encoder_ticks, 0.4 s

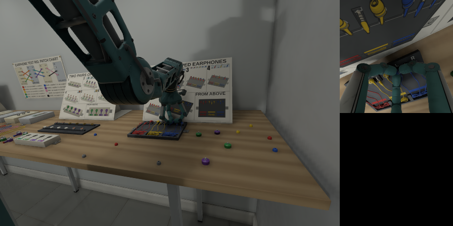R joints -55 27 73 24 -68 142, 335 441 13, 0 0 -100, 2 -100 0, 8, tips 0 -9 135, 13 8 136, -10 6 136. Torso joints 685. Base. Camera 195 -172 255, 20 93 -30, 97 -24 -10
1420,2354,2884,2322,1277,3659,8,0,-9,135,13,8,136,-10,6,136,685,0,0,2048

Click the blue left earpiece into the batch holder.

1403,2336,2908,2259,1307,3769,0,0,-9,135,10,6,134,-7,4,133,685,0,0,2048
